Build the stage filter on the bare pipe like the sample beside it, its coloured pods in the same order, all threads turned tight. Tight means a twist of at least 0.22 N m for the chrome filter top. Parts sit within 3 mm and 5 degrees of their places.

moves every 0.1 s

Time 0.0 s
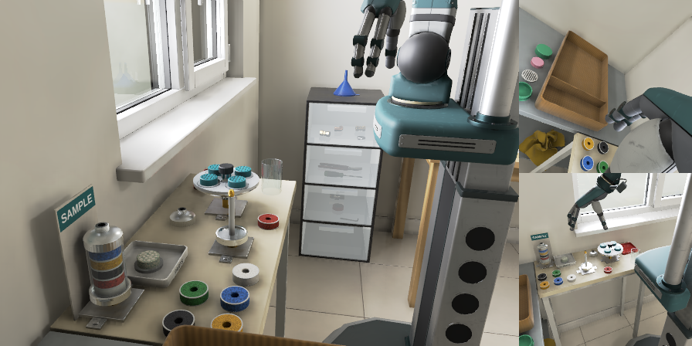C521 R547519417501600500445500417096t515488623i521606624m504606625e605441514

hold
B495500500
B482500500
B468500500
B462500500
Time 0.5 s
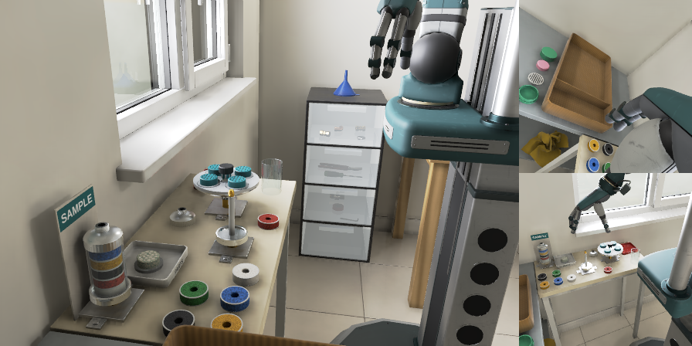C521 R555519415501600500445500417096t515488623i521606624m504606625e612441513

B468500500
B483500500
hold
hold
hold
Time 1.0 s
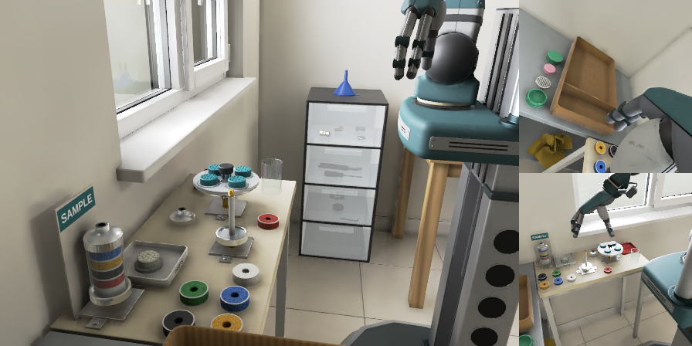C521 R561519414501600500445500417096t515488623i521606624m504606625e620441511

hold
hold
hold
hold
hold
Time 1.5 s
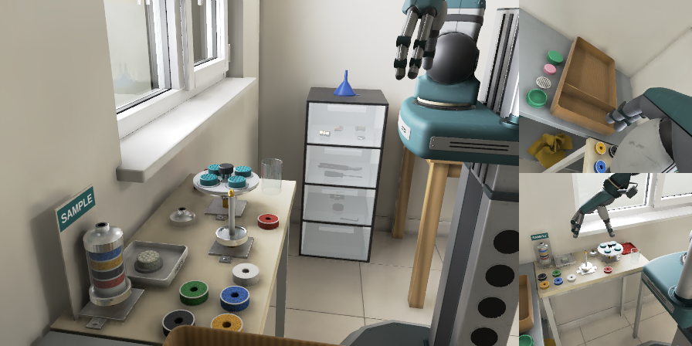C521 R561519414501600500445500417096t515488623i521606624m504606625e620441511

R495506500500502500500t500504501i500496501m500495500
R487515500499505499500t500512501i500488501m500488500
R478526499498509498500t500511501i500486501m500488500
R470535499497513497500t500513500i500489500m500488500
R465541499495516496500t500511500i500489500m500488500
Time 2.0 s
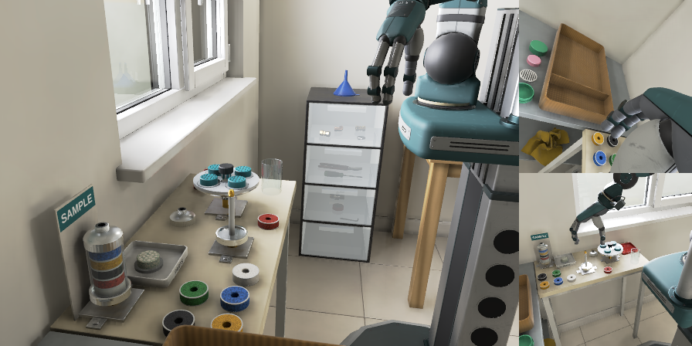C521 R552531413504600496433500426073t515503624i521590626m504591625e616439503

R462544500494518496500t500504500i500501500m500497500
R461545500494518496500t500509500i500494500m500497500
R460545500494517496500t500504500i500496500m500495500
R460545500494516497500t500504500i500497500m500495500
R460545500493516497500t500503500i500499500m500499500
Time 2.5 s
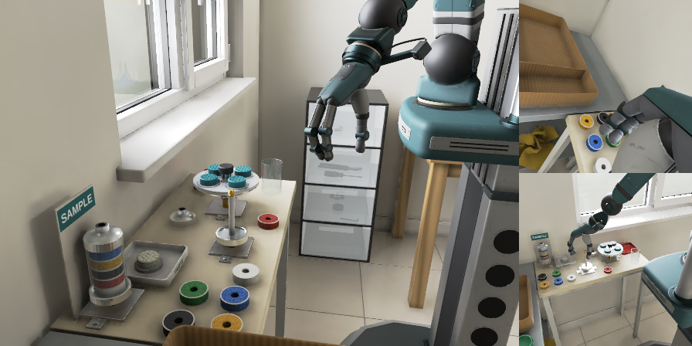C521 R532554412509598484414500449058t515511624i521584626m504584625e598441484

R462542500494514498500t501515498i500491499m500496499
R465538500495512498500t500501500i500498500m500499500
R473529501497508499500t500497500
R482519501498505500500
R491509501
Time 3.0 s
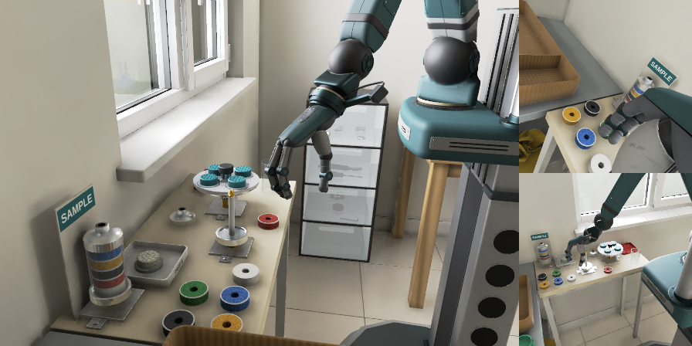C521 R519569411509597476407499464055t515512624i521582626m504583625e581448471

hold
hold
hold
R495504500
R490511500500501500500
R482520500499503500500
